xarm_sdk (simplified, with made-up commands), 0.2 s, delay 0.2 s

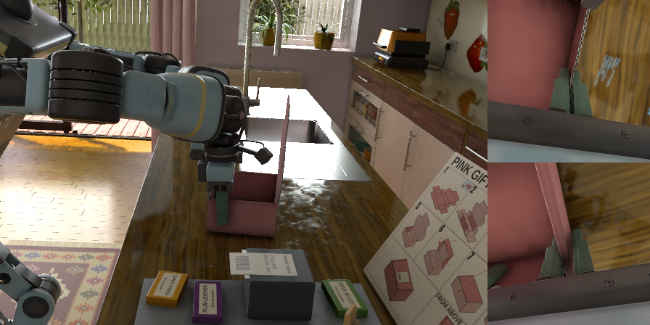R 574 -178 829, 7 -1 -100, -8 -100 1, 12. L 555 -71 831, -3 -40 -92, -99 11 -1, 2. Base. Camera 542 -1144 1270, 6 95 -32, 100 -5 7
right.set_servo_cartesian([573.9, -178.4, 829.4, 179.6, -4.1, -4.8])
right.set_gripper_position(90)
left.set_servo_cartesian([555.3, -70.6, 830.8, -179.3, -23.7, -96.7])
left.set_gripper_position(18)
base.move(0.0, 0.0, 0.0)

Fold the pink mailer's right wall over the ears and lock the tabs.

right.set_servo_cartesian([575.2, -197.0, 818.0, 179.7, -4.1, -4.8])
right.set_gripper_position(186)
left.set_servo_cartesian([557.2, -60.7, 821.6, -180.0, -22.4, -95.9])
left.set_gripper_position(0)
